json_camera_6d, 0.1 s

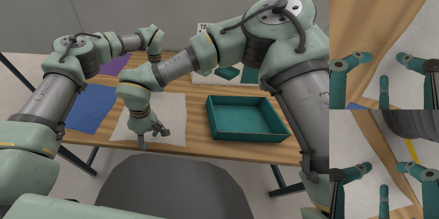R -70 103 491, 0 66 75, -91 31 -27, 49, tips 0 -33 147, 28 16 147, -28 16 147. L -43 -121 685, 0 66 75, 82 43 -38, 50, tips 0 33 146, 28 -16 147, -29 -17 146. Base. Head 9 49. Camera 1273, 0 -66 -75
{"right": {"position": [-0.070, 0.103, 0.491], "rotation": [0.414, 0.684, -0.600, -0.910, 0.314, -0.270], "gripper": 0.049, "thumb": [0.000, -0.033, 0.147], "index": [0.028, 0.016, 0.147], "middle": [-0.028, 0.016, 0.147]}, "left": {"position": [-0.043, -0.121, 0.685], "rotation": [0.575, -0.616, 0.538, 0.818, 0.432, -0.380], "gripper": 0.050, "thumb": [0.000, 0.033, 0.146], "index": [0.028, -0.016, 0.147], "middle": [-0.029, -0.017, 0.146]}, "base": [0.000, 0.000, 0.000], "head": [0.149, 0.849]}

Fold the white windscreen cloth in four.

{"right": {"position": [-0.069, 0.107, 0.496], "rotation": [0.414, 0.684, -0.600, -0.910, 0.314, -0.270], "gripper": 0.049, "thumb": [0.000, -0.033, 0.147], "index": [0.029, 0.017, 0.147], "middle": [-0.028, 0.016, 0.147]}, "left": {"position": [-0.043, -0.116, 0.690], "rotation": [0.576, -0.616, 0.538, 0.817, 0.432, -0.380], "gripper": 0.050, "thumb": [0.000, 0.033, 0.146], "index": [0.029, -0.016, 0.146], "middle": [-0.029, -0.017, 0.147]}, "base": [0.000, 0.000, 0.000], "head": [0.152, 0.850]}
